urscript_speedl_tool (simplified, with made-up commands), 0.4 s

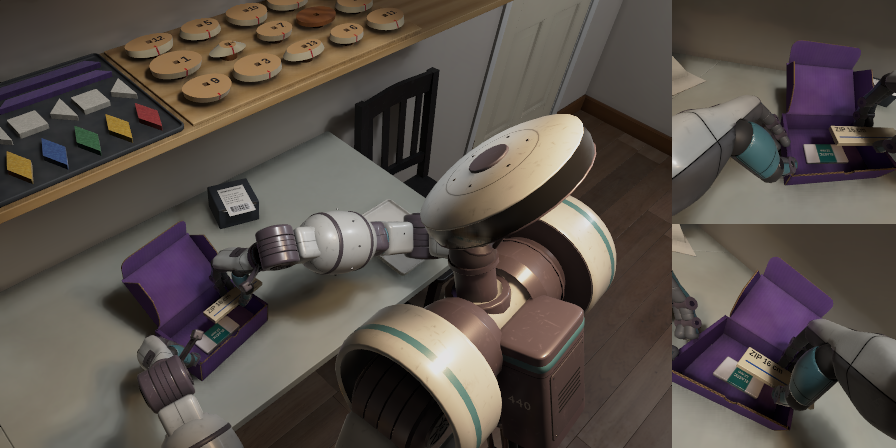R -158 1176 965, 0 100 1, -80 -1 59, 35, tips 21 28 153, 30 83 155, 6 83 154. L -250 1205 804, 36 79 49, 88 -11 -47, 24, tips 27 -35 153, 30 -77 154, 6 -81 155. Base. Camera 2087, 5 69 72, 100 -7 0

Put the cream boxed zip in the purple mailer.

right: speedl(in_tool([0.129, 0.006, 0.101, 0.00, 0.00, 0.00]), a=5)
right: rq_move(211)
right: set_thumb([0.000, 0.000, 0.000])
right: set_index([0.000, 0.000, 0.000])
right: set_middle([0.000, 0.000, 0.000])
left: speedl(in_tool([0.000, 0.000, 0.000, 0.00, 0.00, 0.00]), a=5)
left: rq_move(203)
left: set_thumb([0.000, 0.000, 0.000])
left: set_index([0.000, 0.000, 0.000])
left: set_middle([0.000, 0.000, 0.000])
set_base([0.000, 0.000, 0.000])
